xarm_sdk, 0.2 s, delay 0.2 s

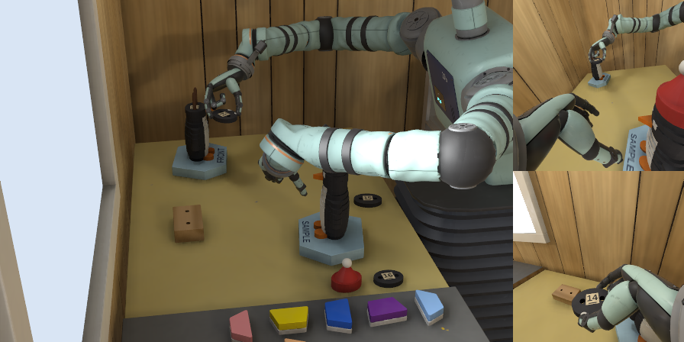R 598 -103 181, -6 74 -67, 100 8 -1, 32, tips 13 9 104, 12 68 105, 6 38 52. L 490 197 152, -39 -32 -87, -64 77 0, 44, tips 13 0 104, 13 -77 105, 5 -36 62. Base. Camera 625 1424 805, -6 -89 -45, -100 8 -2
right.set_servo_cartesian([597.6, -102.7, 181.4, -178.9, -48.2, 93.6])
right.set_gripper_position(337)
right.move_thumb(12.9, 8.5, 104.4)
right.move_index(12.0, 68.4, 105.3)
right.move_middle(5.6, 37.7, 52.4)
left.set_servo_cartesian([489.6, 197.5, 151.6, 179.9, -30.0, -140.3])
left.set_gripper_position(465)
left.move_thumb(12.8, -0.2, 104.3)
left.move_index(12.7, -77.5, 105.3)
left.move_middle(5.3, -36.4, 62.0)
base.move(0.0, 0.0, 0.0)

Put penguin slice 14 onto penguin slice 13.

right.set_servo_cartesian([676.6, -169.2, 222.5, -179.4, -47.8, 68.3])
right.set_gripper_position(174)
right.move_thumb(13.0, 20.3, 103.5)
right.move_index(13.1, 56.7, 104.3)
right.move_middle(5.6, 37.7, 52.3)
left.set_servo_cartesian([489.7, 197.6, 151.5, 180.0, -30.0, -140.3])
left.move_thumb(12.8, -1.1, 104.3)
left.move_index(12.7, -77.6, 105.3)
left.move_middle(5.3, -36.4, 62.1)
base.move(0.0, -0.1, 0.0)
